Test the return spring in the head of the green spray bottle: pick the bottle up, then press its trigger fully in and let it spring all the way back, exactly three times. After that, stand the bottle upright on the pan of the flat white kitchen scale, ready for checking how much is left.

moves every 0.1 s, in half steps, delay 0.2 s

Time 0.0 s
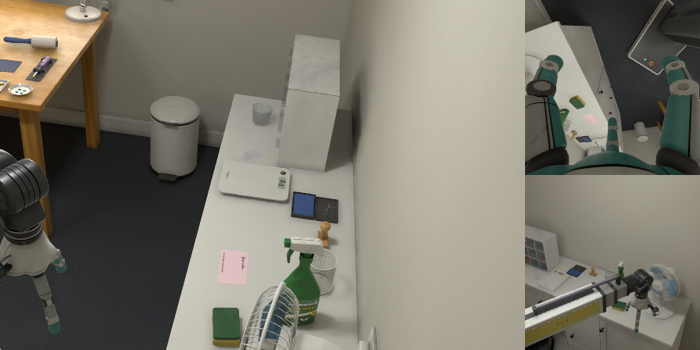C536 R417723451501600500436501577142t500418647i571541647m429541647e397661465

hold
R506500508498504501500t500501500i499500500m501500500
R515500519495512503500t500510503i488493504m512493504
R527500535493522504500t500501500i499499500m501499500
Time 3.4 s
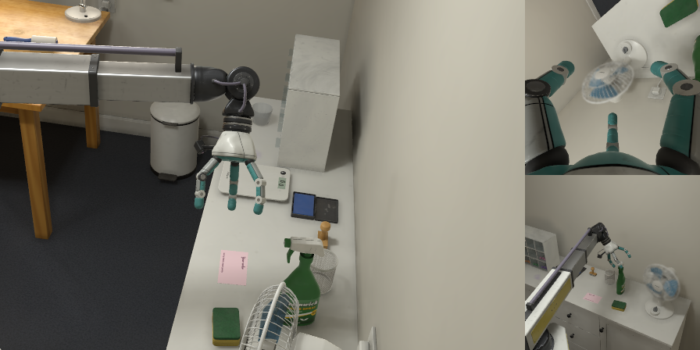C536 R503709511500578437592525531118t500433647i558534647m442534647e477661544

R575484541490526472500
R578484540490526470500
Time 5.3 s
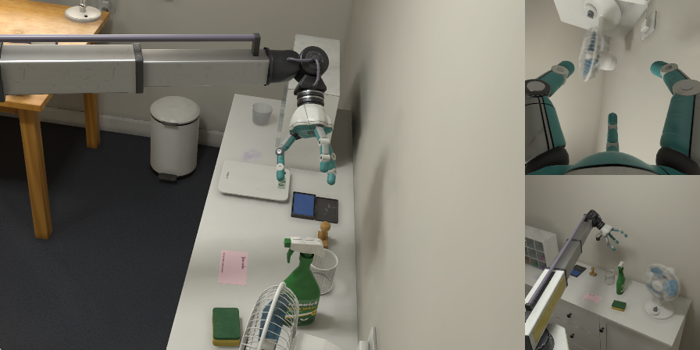C536 R544701532508564423595473487118t500433647i558534647m442534647e515661572

R500560500e499548496
R500560500e499548496
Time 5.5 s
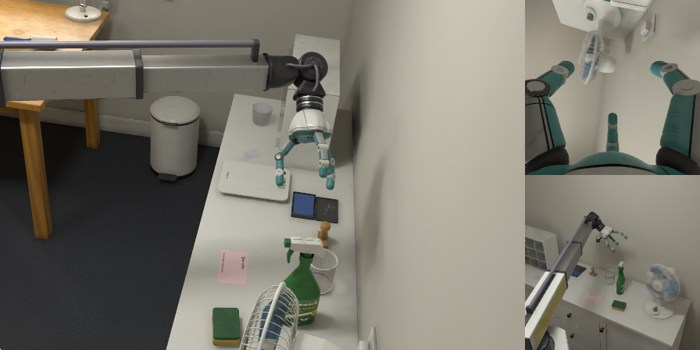C536 R544705532508564423595473487118t500433647i558534647m442534647e515665572

R500556500e499548496
R500556500e499548498
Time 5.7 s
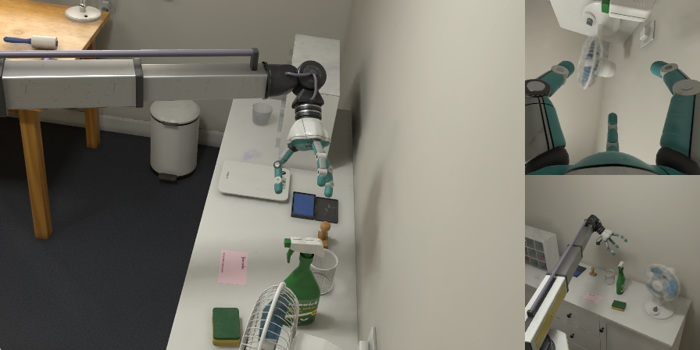C536 R544711532508565424595473486118t500433647i558534647m442534647e515670572

R500554500e499548498
R500554500e499548498
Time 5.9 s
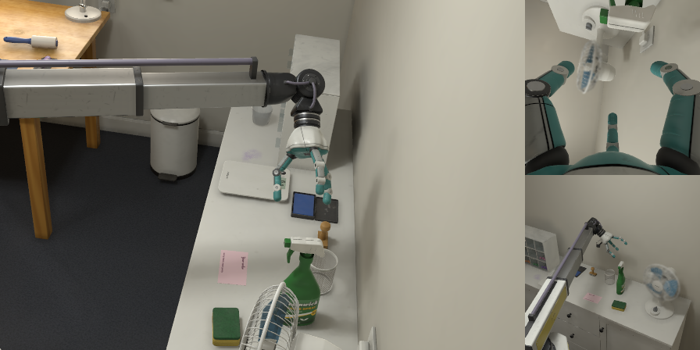C536 R544716532508565425595473486118t500433647i558534647m442534647e515675572

R500554500e498548499
R500554500e498548499
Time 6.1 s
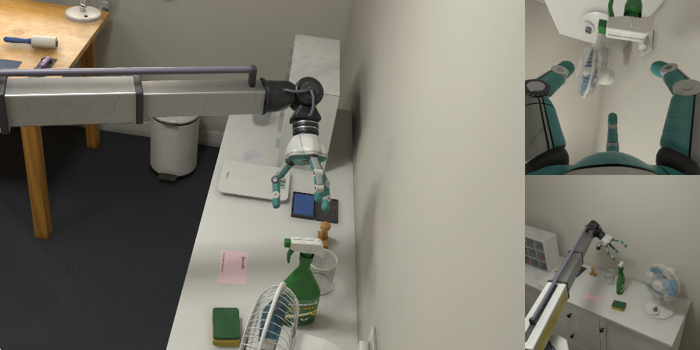C536 R544721532508565425595473486118t500433647i558534647m442534647e515680572

R500550500e498548499
R500542500e499548504
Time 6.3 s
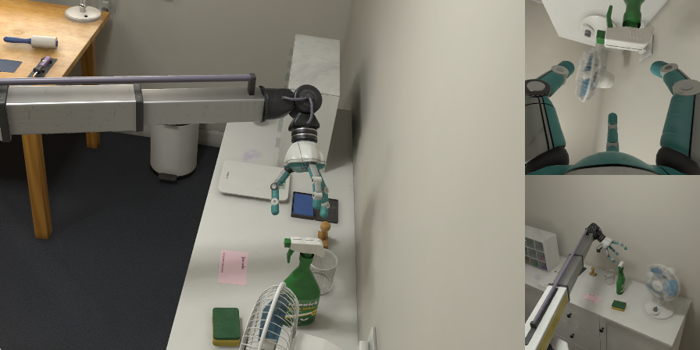C536 R544726532508565425595473486118t500433647i558534647m442534647e515685572

R500526500e499534504
R500510500498500499500e499514502
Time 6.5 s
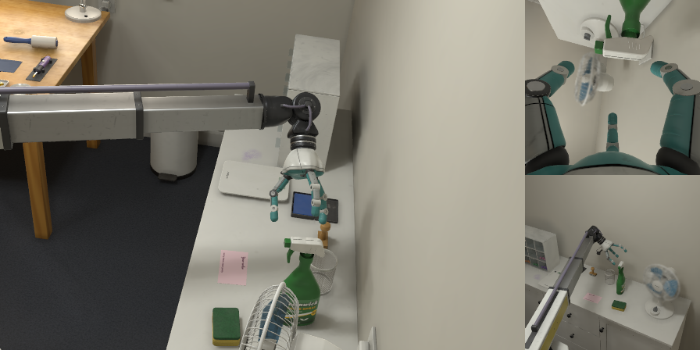C536 R544731532508565424595473486118t500433647i558534647m442534647e515690572

hold
hold
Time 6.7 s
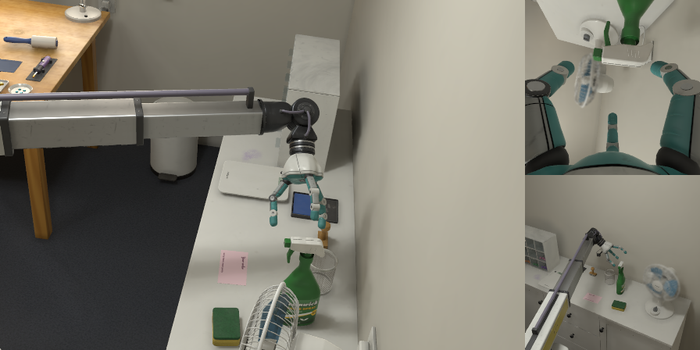C536 R544733532508564423595473487118t500433647i558534647m442534647e515694572

hold
hold
hold
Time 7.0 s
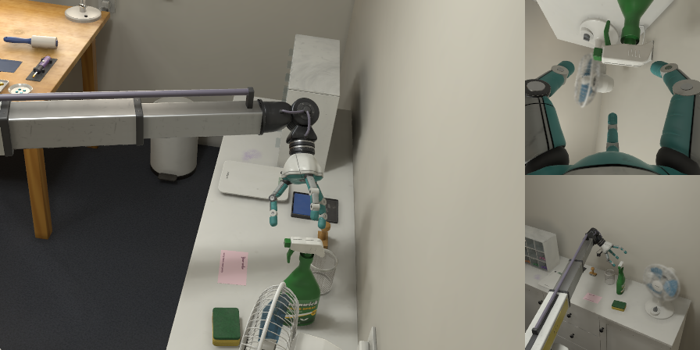C536 R544733532508564423595472487118t500433647i558534647m442534647e515694572

hold
R500504500
R500516500e500516500
R500532500e498532499
R500548500e499544498
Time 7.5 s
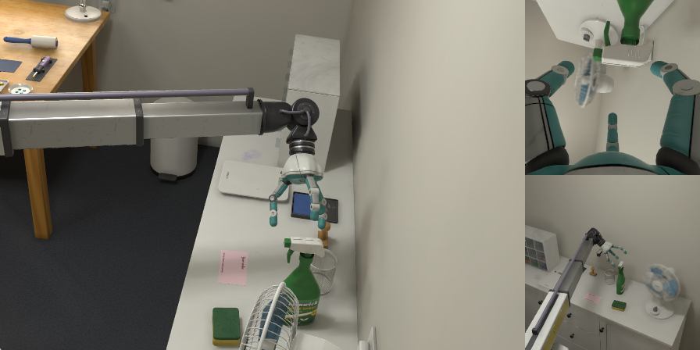C536 R544734532508564423595472487118t500433647i558534647m442534647e515694572

R500560500e499548496
R500560500e500548494
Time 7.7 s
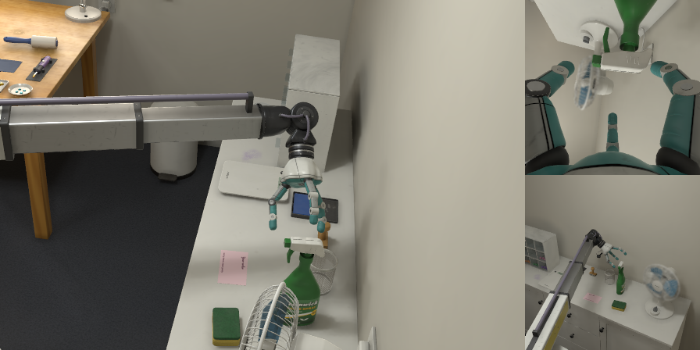C536 R544737532508564423595472487118t500433647i558534647m442534647e515697572

R500556500e499548498
R500554500e498548499
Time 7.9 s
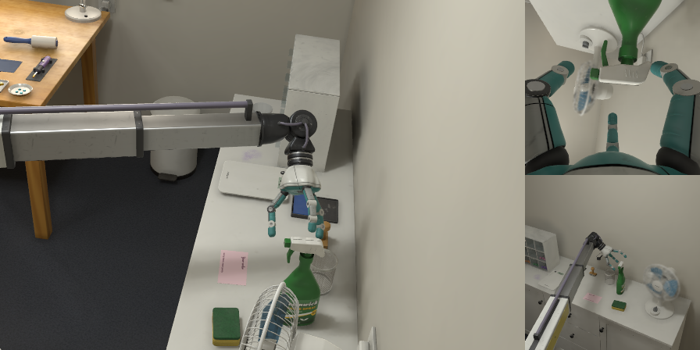C536 R544742532508564424595473487118t500433647i558534647m442534647e515702572

R500554500e499548498
R500550500e498548499
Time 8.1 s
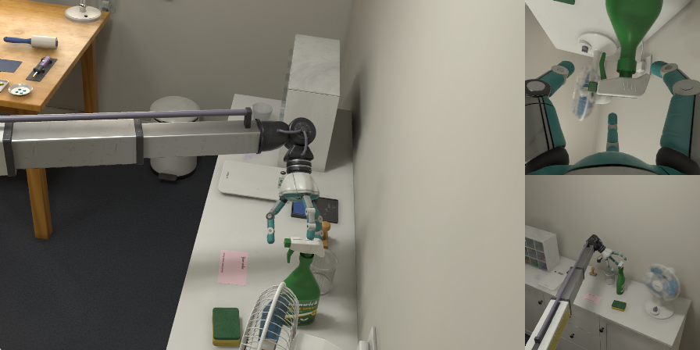C536 R544748532508565424595473486118t500433647i558534647m442534647e515707572

R500538500e499546504
R500520500e499526504
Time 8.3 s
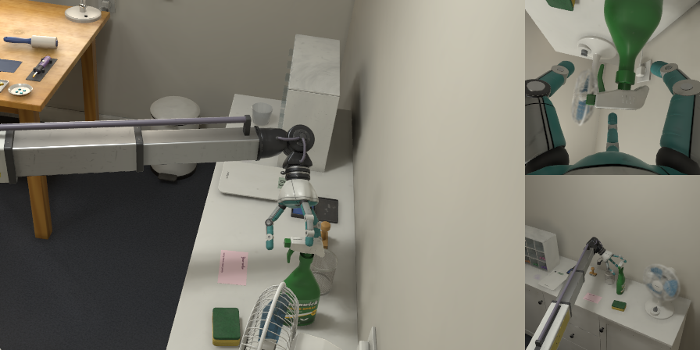C536 R544753532508565424595473486118t500433647i558534647m442534647e515712572

hold
R498498499
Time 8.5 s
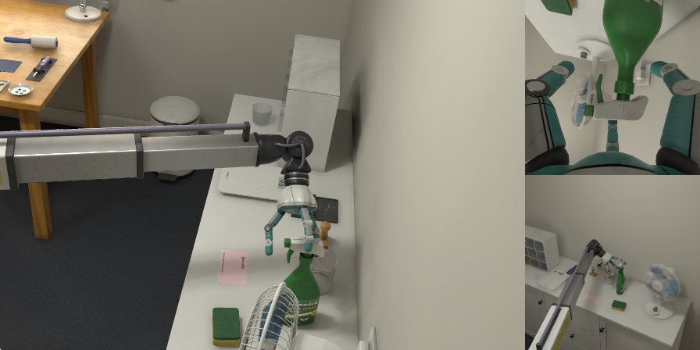C536 R544756532508564424595472487118t500433647i558534647m442534647e515717572

hold
hold
